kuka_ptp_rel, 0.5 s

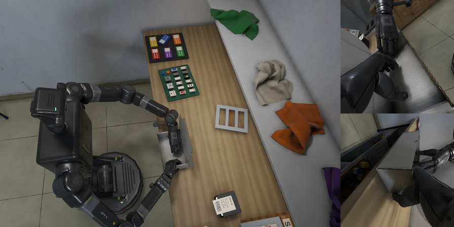R joints 41 42 -68 89 70 -23 -73, 517 -129 825, 66 3 -75, -4 100 1, 5, tips 14 38 123, 21 58 125, 4 59 125, -12 60 121, -27 58 109. L joints 53 17 -62 64 83 -63 -57, 506 17 849, 0 -1 -100, -5 100 -1, 71, tips 15 -4 124, 21 -90 126, 4 -90 125, -13 -91 122, -27 -93 108. Torso joints 375. Base. Camera 363 -472 2234, 11 46 -88, 98 -17 3

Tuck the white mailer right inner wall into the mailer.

R: PTP_REL {A1 0.01, A2 0.07, A3 0.07, A4 0.19, A5 -0.16, A6 -0.10, A7 0.20}
R: GRIP(0.4)
R: SET_thumb({thumb_x -1.3, thumb_y -1.8, thumb_z 1.2})
R: SET_little({little_x -1.3, little_y 0.3, little_z 0.6})
L: PTP_REL {A1 1.20, A2 3.58, A3 0.04, A4 6.69, A5 -0.06, A6 -0.75, A7 5.85}
L: GRIP(72.8)
L: SET_middle({middle_x 0.1, middle_y -1.5, middle_z -0.1})
